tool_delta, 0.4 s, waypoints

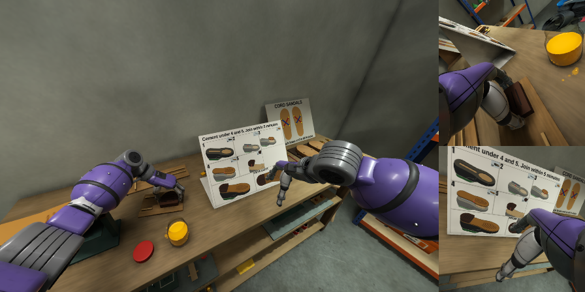R 181 369 338, -21 98 0, 3 0 100, 91, tips 15 -7 125, 23 97 127, 6 101 126, -10 40 66. L -206 503 404, 0 100 0, -98 0 -18, 66, tips 15 -6 124, 24 -87 125, 6 -87 125, -10 -40 61. Base. Camera 531, 0 52 85, 100 0 0

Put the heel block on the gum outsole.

R500500500500500500501t500500500i500503499m500500500r500500500 L504508445501500490485t501478499i499512499m500509499r500499496 B500500500
